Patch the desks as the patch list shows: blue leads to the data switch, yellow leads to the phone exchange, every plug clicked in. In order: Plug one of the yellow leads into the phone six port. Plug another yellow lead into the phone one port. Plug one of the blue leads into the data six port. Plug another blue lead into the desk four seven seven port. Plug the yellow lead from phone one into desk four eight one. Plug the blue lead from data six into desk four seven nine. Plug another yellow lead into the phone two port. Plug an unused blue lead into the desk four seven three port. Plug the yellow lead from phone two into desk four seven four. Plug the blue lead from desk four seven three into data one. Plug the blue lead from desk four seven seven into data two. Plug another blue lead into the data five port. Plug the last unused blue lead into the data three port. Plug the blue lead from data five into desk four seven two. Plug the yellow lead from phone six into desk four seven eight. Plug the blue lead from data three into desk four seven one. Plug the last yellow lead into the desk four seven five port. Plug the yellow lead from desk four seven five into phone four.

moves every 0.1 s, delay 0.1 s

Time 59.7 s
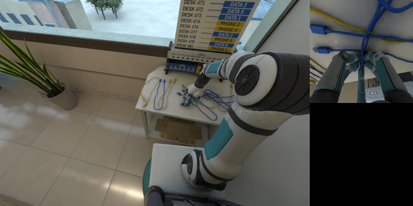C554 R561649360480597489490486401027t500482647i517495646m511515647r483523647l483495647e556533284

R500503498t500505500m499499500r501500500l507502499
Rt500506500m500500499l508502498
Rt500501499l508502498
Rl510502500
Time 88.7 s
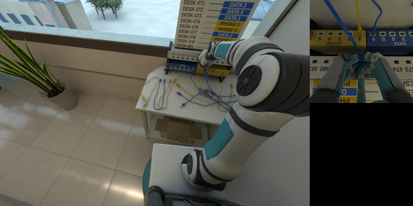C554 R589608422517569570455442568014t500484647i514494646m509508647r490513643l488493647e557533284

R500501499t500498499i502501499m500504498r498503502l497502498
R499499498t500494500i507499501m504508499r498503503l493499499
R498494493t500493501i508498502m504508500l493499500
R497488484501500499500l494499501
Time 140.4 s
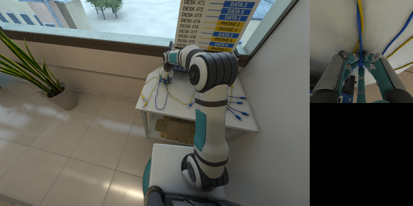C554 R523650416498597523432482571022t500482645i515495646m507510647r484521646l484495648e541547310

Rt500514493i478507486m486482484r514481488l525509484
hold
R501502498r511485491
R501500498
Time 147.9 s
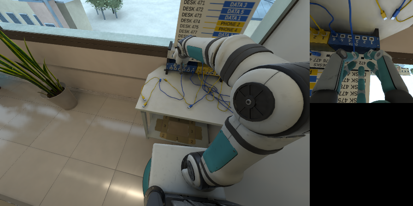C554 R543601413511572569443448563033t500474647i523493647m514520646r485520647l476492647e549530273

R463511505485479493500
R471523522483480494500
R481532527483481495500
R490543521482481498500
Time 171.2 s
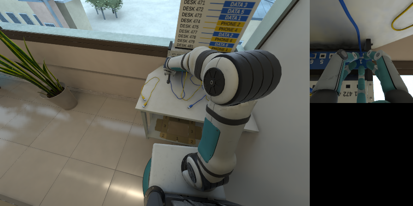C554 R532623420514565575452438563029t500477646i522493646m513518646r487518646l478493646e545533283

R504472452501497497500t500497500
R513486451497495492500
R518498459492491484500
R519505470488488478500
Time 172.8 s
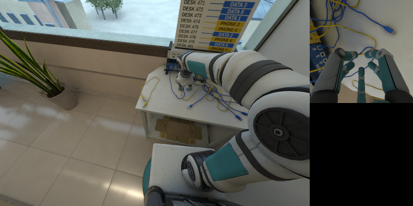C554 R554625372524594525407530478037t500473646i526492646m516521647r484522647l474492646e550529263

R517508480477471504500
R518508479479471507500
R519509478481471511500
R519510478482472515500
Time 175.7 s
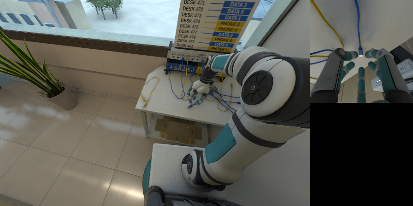C554 R567637354485597482462477410037t500473646i526492646m516521647r484522647l474492646e555531277

R501519498497502498500
R501523498496502498500
R501521498
R500516498
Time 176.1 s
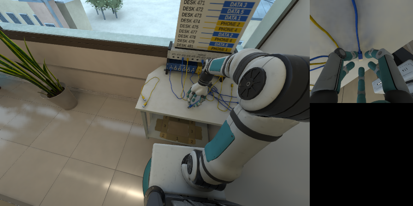C554 R567645354487597478459474412037t500473646i526492646m516521647r484522647l474492646e556533282

R500512498500500500500
R501508499
R501505499
hold
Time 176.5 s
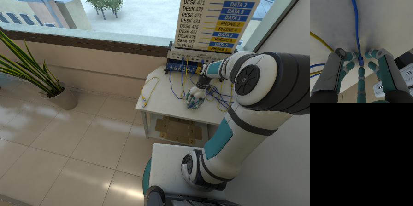C554 R567649354487597478459475412036t500476645i526492646m516521647r484522647l474492646e557533284

Rt500500502i497501500m498497500r502497500l503501500
Rt500501502i496501500m497496500r503496500l504501500
Rt500501502i495501500m497496500r500499500l504501500
Rt500502501i495501500m497496500l505501500
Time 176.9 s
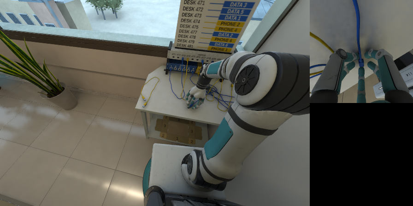C554 R567649354487597478459475412032t500478645i524493647m514520647r485522647l476492647e557533284

Rt500503501i495501500m497496500l505502500
Rt500503501i495502500m497496500l505502500
Rt500498501i495502500m497496500l505502500
Ri495502500m497496500l505502500
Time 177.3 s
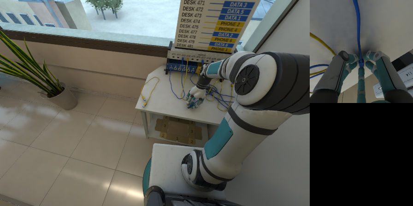C554 R567649354487597478459475412025t500483646i518494647m511514647r484522647l482494647e557533284

Ri495502500m496495500l505502500
Ri495502500m496495500l505502500
Ri499500499m499499499
Rt500504499i490503495m494492494r506493497l509503495
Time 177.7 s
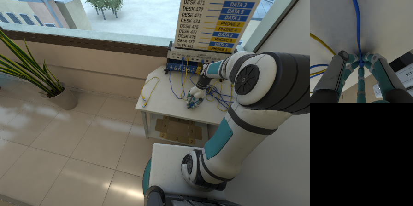C554 R567649354487597478459474412023t500482645i514495648m508511648r484521646l486496648e557533284

Rt500510495i482506488m489485488r511486492l517505488
Rt500515492i476508483m485480483r515481487l523507483
Ri477507484
R501500499t500512493m485481484r511484490
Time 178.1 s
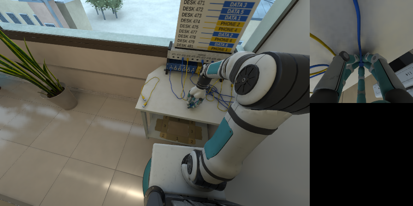C554 R567649354487596477460474412018t500485645i513496646m508510647r487519644l488496646e557533285

R501498499l521508485
R500495499
R500490499r512484490
R501486499
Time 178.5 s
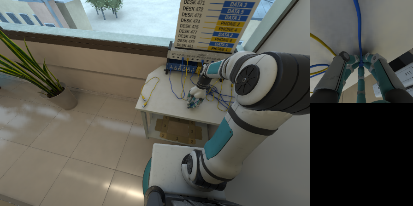C554 R567648353487597477459474412017t500485644i513496646m507510647r486518645l488495646e556533283

R501485499
R501484500
R500487499
R500493499
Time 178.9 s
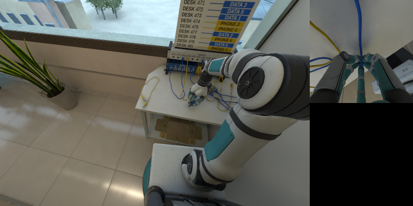C554 R567643353487597478459474412017t500485644i513496646m507510647r486518645l488495646e556532281

hold
hold
hold
hold
R498493501502501498500
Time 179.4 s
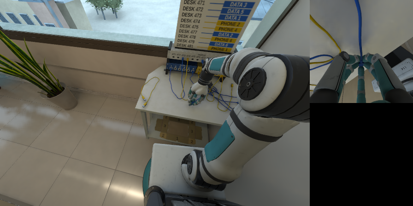C554 R567641353487597478459474412017t500485644i513496646m507510647r486518645l488495646e556532280

R495486503505504496500
R487480506509512490500
R479478510513520485500
R476479513516526485500
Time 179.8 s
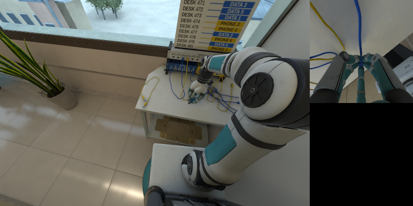C554 R564636355493599485450484415017t500486644i513497646m508510646r486518645l488495646e553531274

R477482514518529488500
R479485515520531492500
R481487516521532496500
R484488517521532500500
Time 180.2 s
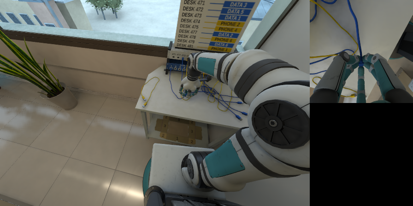C554 R555629363511599510420515442017t500486644i513497646m508509646r486518645l489495646e550529262

R487490519521532503500
R490493520521532506500
R492495521520531509500
R493495522520530512500
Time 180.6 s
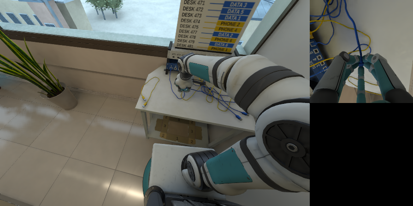C554 R549624372519592533403523492017t500486644i513497646m508509646r486518645l489495646e550529258

R494496523520530515500
R495497524519529517500
R496497525519528519500
R495497526518527521500
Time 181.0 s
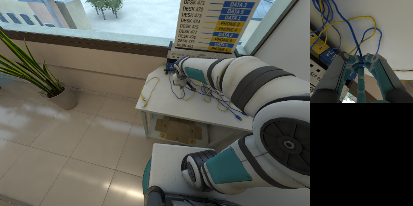C554 R545623384519583552410494543017t500486644i513497646m508509646r486518645l488495646e550529260

R495496527517526523500
R494496531516525524500
R493496536515522524500
R493500541511517520500
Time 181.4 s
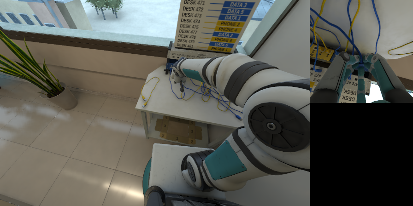C554 R543621395515576563435459564017t500486644i513497646m508509646r486518645l488495646e549529265

R496508545505510511500
R499518544501504503500
R502527537498501499500
R504529526497501499500
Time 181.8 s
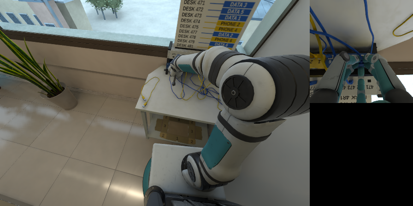C554 R541626416513572568455444569017t500486644i513497646m508509646r486518645l488495646e546534287

R504522516
R503512508499500500500
R502505503
hold
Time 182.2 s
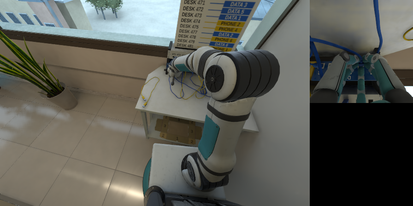C554 R542635423514574565456446571017t500486644i513497646m508509646r486518645l488495646e545537294

R501500500
hold
hold
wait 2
R502498504501500500500
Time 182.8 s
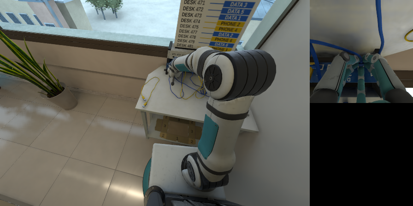C554 R542636423514575565455446572017t500486644i513497646m508509646r486518646l488495646e545538295

R503498508502500500500
R504499510
R503499509
R503499507
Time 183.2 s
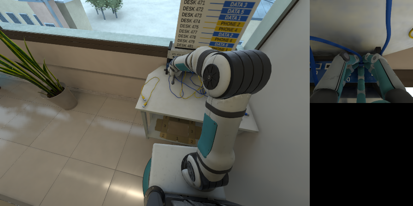C554 R543636427515574566455445571017t500486644i513497646m508509646r486518646l488495646e545539297

R503498507
R503499506502500499500
R502500507504500499500
R502499508505500499500
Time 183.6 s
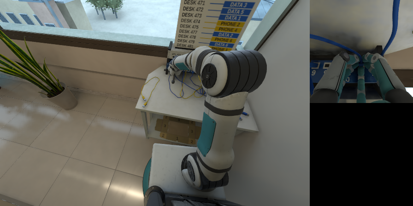C554 R544635429515572567455445570016t500485644i513496646m508508646r487517645l489494646e545540299

R502498509505500499500
hold
hold
hold
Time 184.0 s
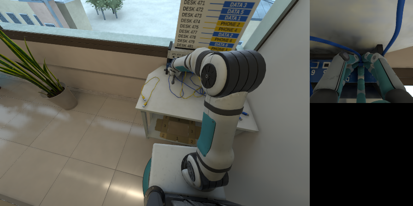C554 R544636430516569570454442567016t500484645i513494646m508507646r487516645l489493646e545540300

R503497505497501501500
R503496503493501502500
R502496501491500502500
R500497498492500502500
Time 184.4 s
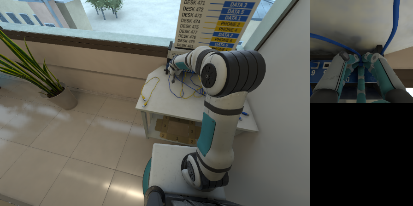C554 R544635429515574565456446572016t500484645i513495646m508507646r487517645l489493646e546540300

R499499494495500501500
R499500491500500500500
R499502488505500499500
R499501491507500498500
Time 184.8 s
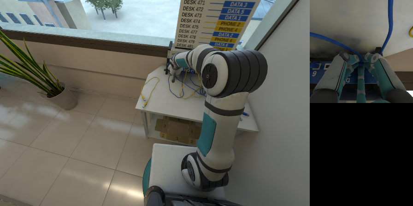C554 R543635427514577562456449574016t500485644i513496646m508509646r486517645l489494646e545540299

R499500494
R500499498502500500500
hold
hold
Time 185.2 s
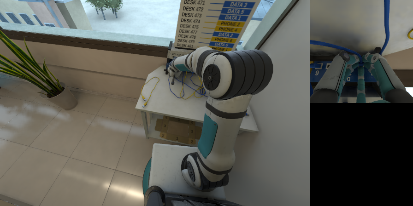C554 R542635425515573566455445571016t500485644i513496646m508509646r486517645l489494646e545538296

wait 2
R500499500
R500499501
R501499504
R502499507
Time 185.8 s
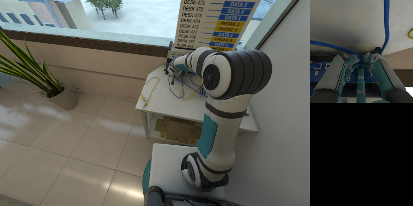C554 R542635426515573566455445571016t500485644i513496646m508509646r486517645l489494646e545539297

R503499508
R503498507
R503499506501500500500
R502500508503500499500
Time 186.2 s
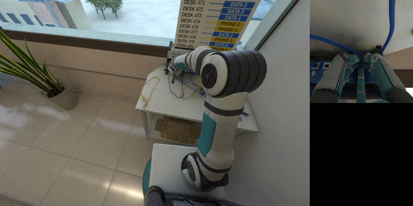C554 R543635429515573566455445571016t500485644i513496646m508508646r486517645l489494646e545540299

R502499508505500499500
R502498509505500499500
R502498508504500500500
hold
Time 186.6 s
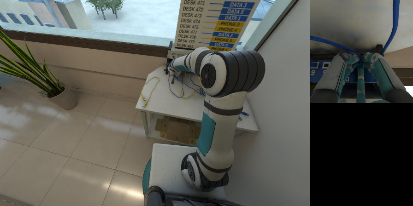C554 R543635430516570570455442568016t500484645i513494646m508507646r486516645l489492646e545540300

hold
hold
R502497504496500500500
R501497501492500501500
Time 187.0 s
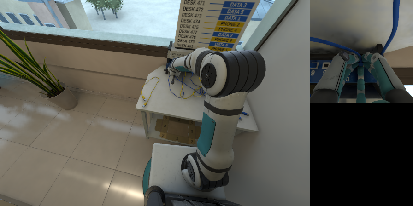C554 R543636430515570570455442568016t500484645i513494646m508507646r486516645l489492646e545540300

R500498497494500501500
R499500493499500500500
R499501491502500500500
R501500493
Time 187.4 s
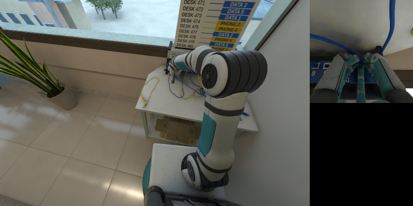C554 R543636427515574566455445571016t500485644i512496646m507508646r486517645l488494646e545539298

R503498497
R503498501
R502499504
R502499506
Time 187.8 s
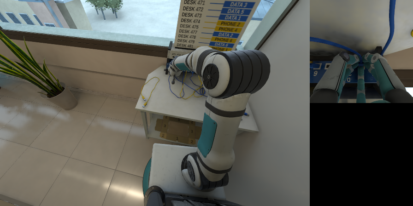C554 R543636428515573566455445571016t500485644i512496646m507508646r486517645l488494646e545539298

R503499506501500500500
R503499507503500499500
R503499509504500499500
R503497510505500499500
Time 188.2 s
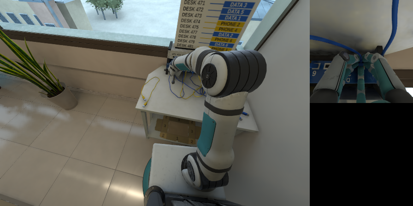C554 R544636429516572568455444570016t500484645i513495646m508507646r486516645l489493646e546540300

R503496510505500499500
hold
hold
hold
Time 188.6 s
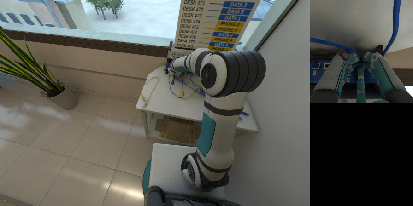C554 R544636430516570570455442568015t500483645i513494646m508506646r487515644l489492646e545540300

R502496506500499500500
R501497502498499501500
R500497500498500501500
R500498498498500501500
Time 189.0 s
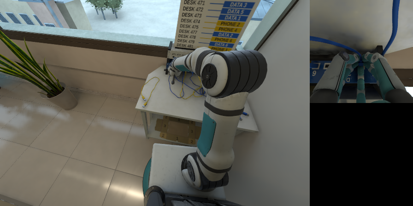C554 R543636429515572568455444569016t500484645i513494646m508507646r486516645l489492646e545540299

hold
hold
hold
hold
